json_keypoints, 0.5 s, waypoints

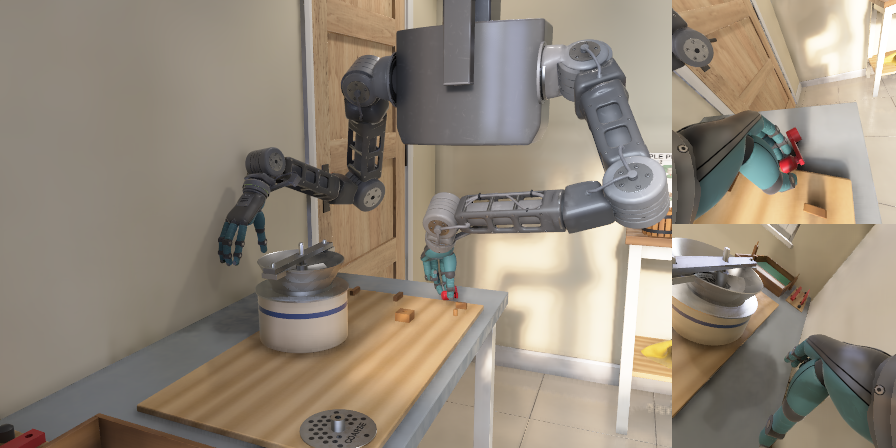R 332 -414 130, 0 0 -100, 100 0 0, 96, tips 15 -12 123, 21 106 124, 4 106 125, -13 107 122. L 138 -10 35, -6 13 -99, 82 57 3, 29, tips 15 -25 124, 24 -69 126, 6 -69 125, -10 -40 66. Base. Camera 1388 353 449, -87 -45 -19, -45 89 -2
{"right": {"points": [331.9, -413.6, 249.9, 273.9, -413.6, 129.9, 389.9, -413.5, 129.9], "thumb": [14.9, -12.0, 123.1], "index": [21.1, 105.7, 124.2], "middle": [3.9, 106.3, 125.3], "ring": [-12.6, 106.7, 121.6]}, "left": {"points": [145.3, -26.2, 154.0, 158.4, 4.1, 36.0, 118.1, -24.2, 34.6], "thumb": [15.2, -24.9, 124.5], "index": [23.6, -69.3, 125.6], "middle": [6.1, -69.1, 125.4], "ring": [-10.1, -40.1, 66.5]}, "base": [0.0, 0.0, 0.000]}

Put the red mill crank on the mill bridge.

{"right": {"points": [331.6, -413.6, 249.7, 273.6, -413.6, 129.7, 389.6, -413.6, 129.7]}, "left": {"points": [144.3, -25.3, 150.3, 153.2, 1.9, 32.2, 121.5, -20.3, 31.1], "thumb": [15.2, -30.9, 124.5], "index": [23.6, -63.3, 125.6], "middle": [6.1, -64.1, 125.4], "ring": [-10.1, -39.9, 65.9]}}
